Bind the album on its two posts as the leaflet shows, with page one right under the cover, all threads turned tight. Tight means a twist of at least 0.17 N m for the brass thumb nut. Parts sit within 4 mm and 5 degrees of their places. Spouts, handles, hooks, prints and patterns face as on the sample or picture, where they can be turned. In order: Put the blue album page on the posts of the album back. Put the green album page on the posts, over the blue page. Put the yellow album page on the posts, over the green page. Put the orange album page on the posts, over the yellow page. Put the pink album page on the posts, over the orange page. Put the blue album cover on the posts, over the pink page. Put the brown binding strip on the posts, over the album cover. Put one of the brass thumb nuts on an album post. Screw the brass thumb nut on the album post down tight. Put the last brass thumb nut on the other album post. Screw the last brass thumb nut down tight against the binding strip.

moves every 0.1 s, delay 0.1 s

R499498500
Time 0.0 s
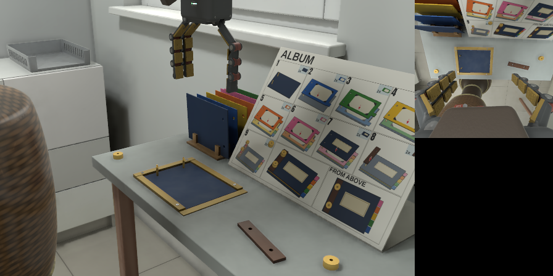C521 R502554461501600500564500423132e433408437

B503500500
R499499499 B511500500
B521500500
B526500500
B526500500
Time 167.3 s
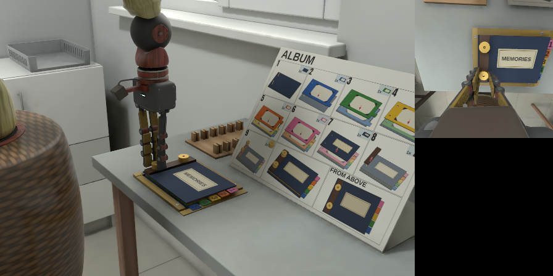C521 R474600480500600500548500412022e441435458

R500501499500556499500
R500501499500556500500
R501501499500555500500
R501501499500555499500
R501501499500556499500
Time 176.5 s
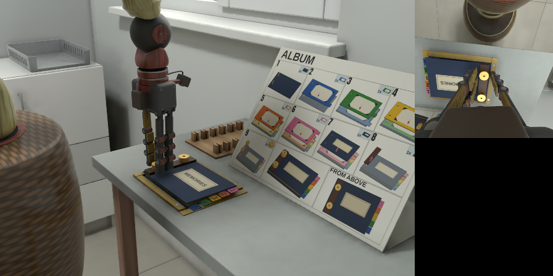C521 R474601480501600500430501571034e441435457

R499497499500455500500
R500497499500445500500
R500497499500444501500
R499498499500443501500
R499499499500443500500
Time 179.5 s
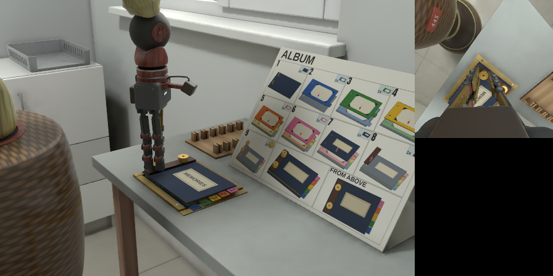C521 R474600480501600500522500597022e441434458

hold
R500500498500522500500
R499500498500544500500
R499501498500555500500
R499501499500557500500
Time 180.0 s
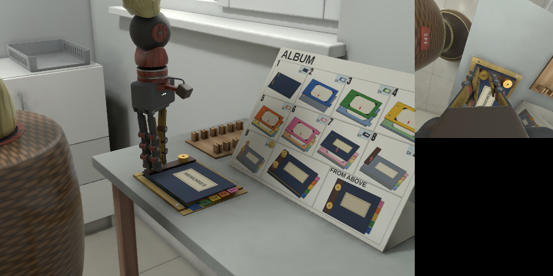C521 R474600480501600500566500575022e441434458

R499501499500557500500
R499501499500557500500
R499501499501557500500
R499501499501556500500
R499502500500556500500
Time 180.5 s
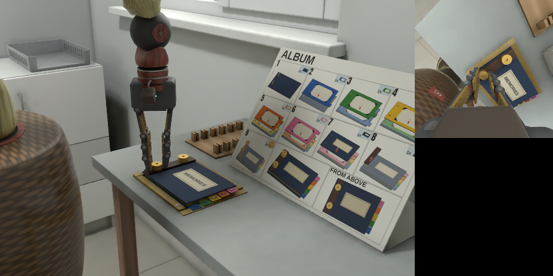C521 R474600479501600500599499484022e441434457

R499502500500557500500
R499502500500557500500
R500502500500557500500
R500502500500557500500
R500501500500557499500
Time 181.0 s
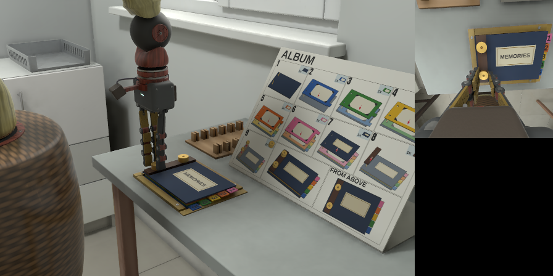C521 R474600480500600500539500408022e441435458

R500501499500556499500
R500501499501556499500
R500501499501557500500
R501501499501557500500
R501501499500557499500
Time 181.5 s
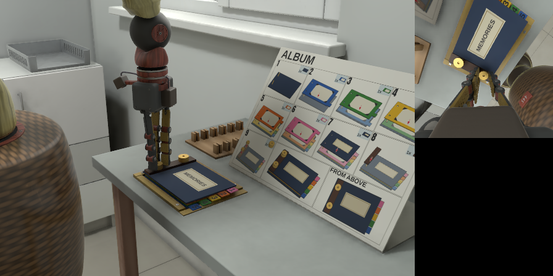C521 R474600480500600500444500417022e441435458

R501501499500557499500
R501501499500557499500
R501501499501553499500
R501501499500535499500
R500500498500515500500
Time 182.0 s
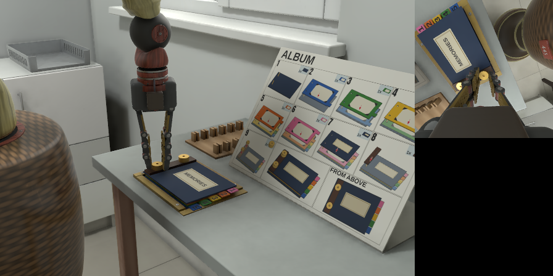C521 R474601480501600500400501490022e441435458

R500500498
hold
R500500498500505500500
R500500498500523500500
R500500498500540500500
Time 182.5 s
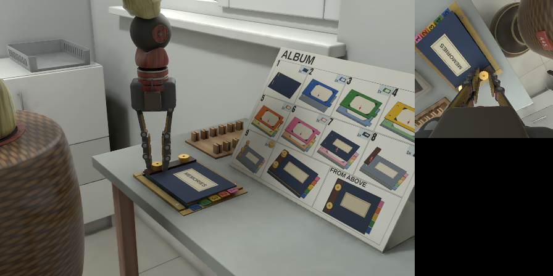C521 R474601480501600500400501505022e441435458

R500500498500533500500
hold
hold
R499500497500503500500
R499500497500503500512
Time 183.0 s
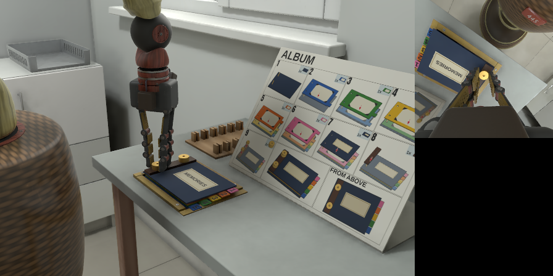C521 R474601480501600500405501531022e441435458

hold
hold
R500500498
hold
hold
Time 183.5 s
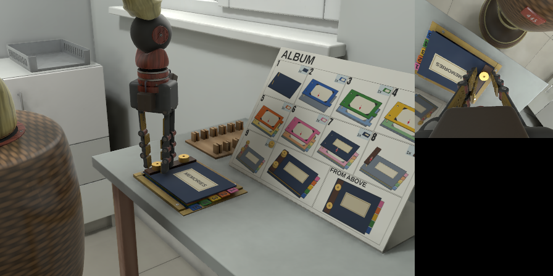C521 R474601479501600500406500533034e441435458

R499497499500500500526
R499490499
R500481499
R500471499
R500466499
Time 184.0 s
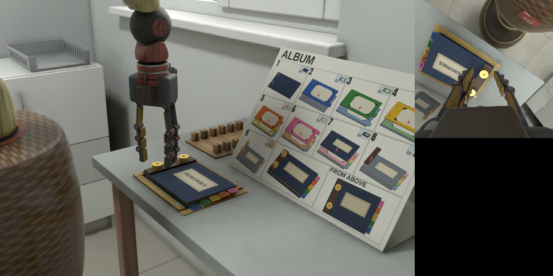C521 R474594479501600500406501533061e436431454

R500468499
R500473500
R500479500
R500484500
R500491499
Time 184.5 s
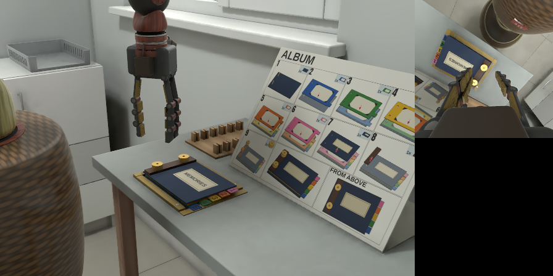C521 R474582480501600500406501533060e427424448

R500496499
hold
hold
hold
hold
